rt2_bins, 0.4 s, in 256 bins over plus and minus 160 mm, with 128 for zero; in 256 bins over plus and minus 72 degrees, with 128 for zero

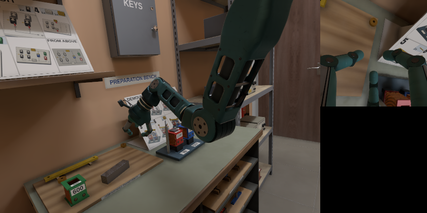R 607 -129 955, 58 -26 -77, -30 -95 10, 44, tips 0 -30 152, 25 14 152, -28 16 152. Base. Camera 30 383 1203, 63 -75 -20, -78 -62 -11

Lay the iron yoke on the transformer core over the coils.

0 122 197 108 115 141 119 176 128 128 128 128 128 128 128 128 128 128 128 128
